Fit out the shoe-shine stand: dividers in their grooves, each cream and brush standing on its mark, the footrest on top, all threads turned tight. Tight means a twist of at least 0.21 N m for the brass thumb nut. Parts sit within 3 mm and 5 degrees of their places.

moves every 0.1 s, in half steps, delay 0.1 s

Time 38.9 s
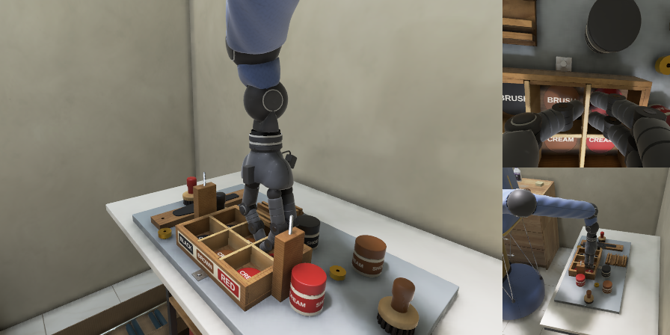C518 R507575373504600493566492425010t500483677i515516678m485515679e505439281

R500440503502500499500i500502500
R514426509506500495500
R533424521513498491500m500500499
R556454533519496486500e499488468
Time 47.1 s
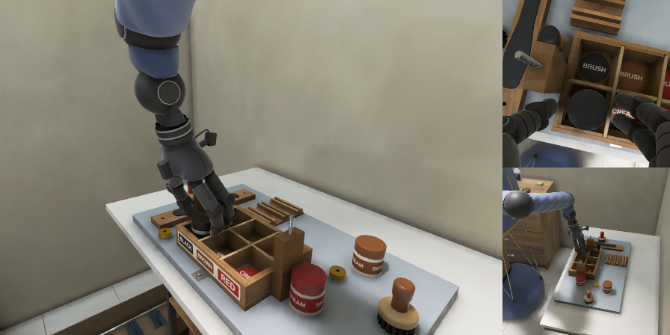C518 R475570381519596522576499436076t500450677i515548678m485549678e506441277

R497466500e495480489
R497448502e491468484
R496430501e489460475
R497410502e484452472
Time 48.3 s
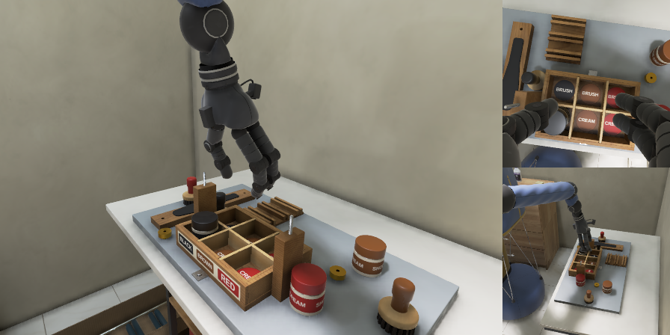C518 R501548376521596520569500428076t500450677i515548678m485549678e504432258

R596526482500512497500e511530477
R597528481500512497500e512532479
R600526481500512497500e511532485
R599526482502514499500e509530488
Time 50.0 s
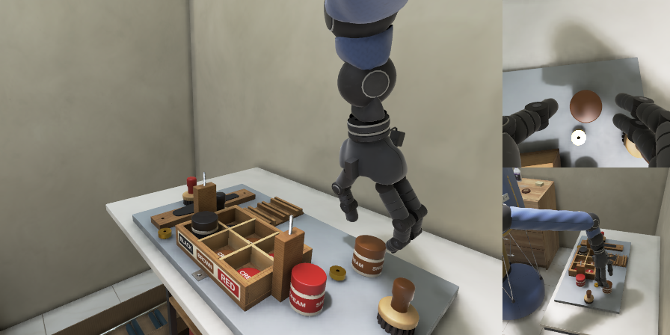C518 R555564366526596514551499414076t500450677i515548678m485549678e508446253

R496528501t500505500i500495500m500495500
R496534501t500505500i500495500m500495500
R496532501t500505500i500495500m500495500
R497520500t500506500i500495500m500495500
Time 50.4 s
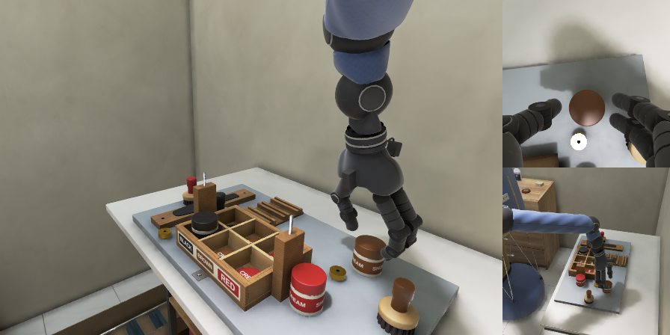C518 R555571366525596514551499414063t500456677i515542678m485542678e509450255

R497506500t500506500i500495500m500495500
Rt500506500i500495500m500495500e500500507
Rt500506500i500494500m500495500
R498496501t500506500i500494500m500495500
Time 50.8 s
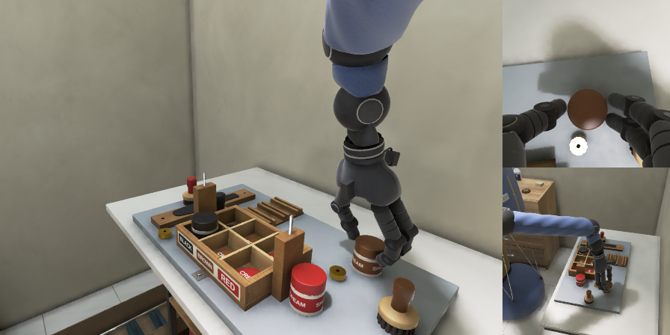C518 R555573366526596514551499414051t500464677i515537678m485537678e509449255

Rt500502500i500494500m500495500
Rt500503499i500498500m500498500
Rt500508498i500495499m500495499
Rt500514496i500492498m500493498
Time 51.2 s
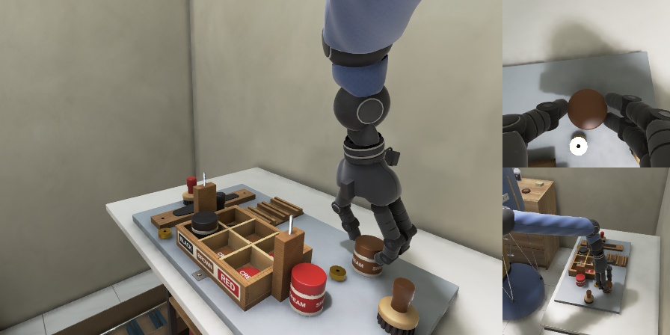C518 R555573366526596514551499414047t500465677i515534679m485534678e509449255

R497488500t500514496i500491497m500491498
R497474500t500514496i500490497m500490497
R497452502
R492434503500502500500m500490498
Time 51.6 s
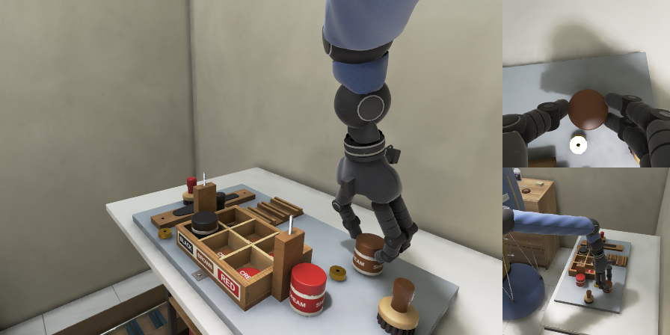C518 R555570366526596515551500414045t500467677i515534678m485534678e509447254

R473422510500506500500
R450420519500512500500
R422446530497518500500e490466534
R406476534497522500500e494478549
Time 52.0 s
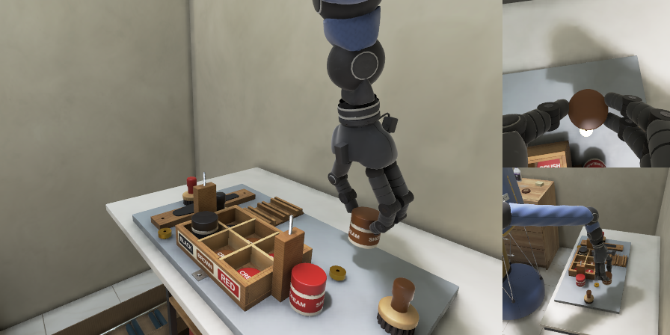C518 R548555369527595513545500411045t500467677i515534678m485534678e506439256

R398496533498524501500e496488552
R393500526500524500500e497490550
R392500515500524500500e496490545
R389498507498524501500e495492544
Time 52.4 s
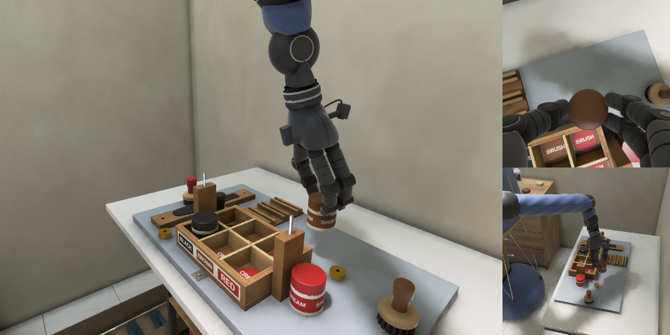C518 R526554375529595508529499404045t500467677i515534678m485534678e505436266

R392498498498524501500e494492542
R390500489498526501500e485470543
R394500481500524503500e476452542
R395500475500524503500e480462537
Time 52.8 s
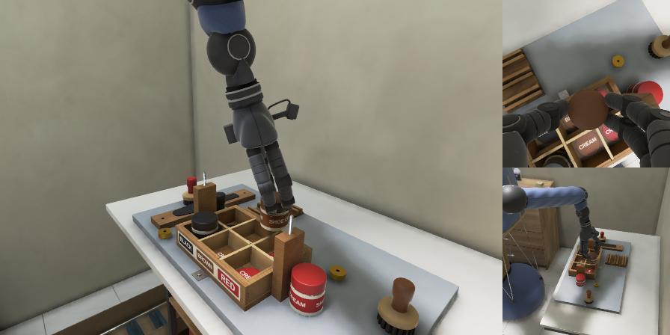C518 R504555373531595503511499401045t500467677i515534678m485534678e502429276

R411504473498520501500e484474532
R429510478498516501500e479468535
R458516486498510501500e485478526
R482514496e498498514
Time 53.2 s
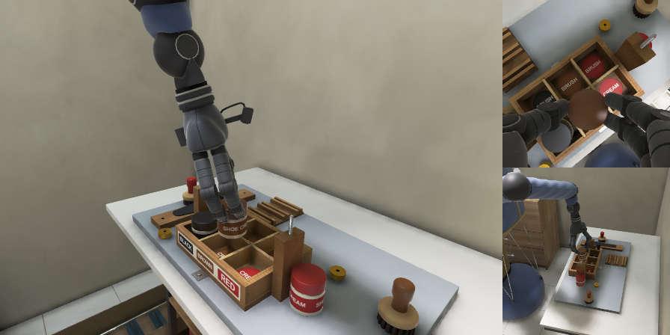C518 R487556368531595499498500400045t500467677i515534678m485534678e497422283

R494512499e506510501
hold
hold
hold
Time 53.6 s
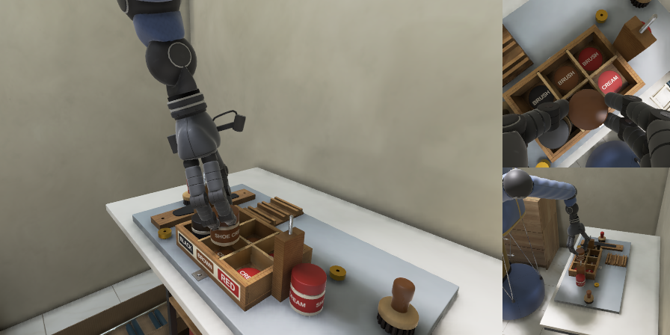C518 R486559368530595498497499400045t500467677i515534678m485534678e498423283

hold
hold
R497504500
R498512501
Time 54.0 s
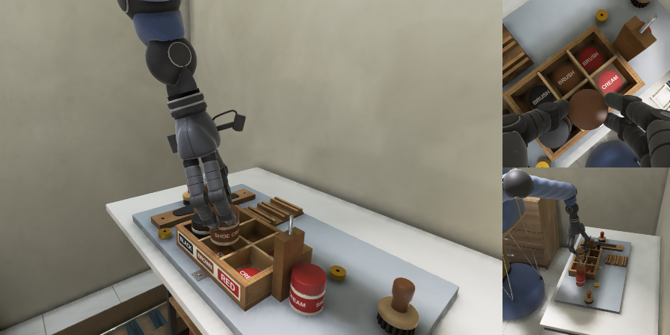C518 R486559368530595498497499400045t500467677i515534678m485534678e498423284

R498524501
R498534501501500502500
R498536501
R498532501
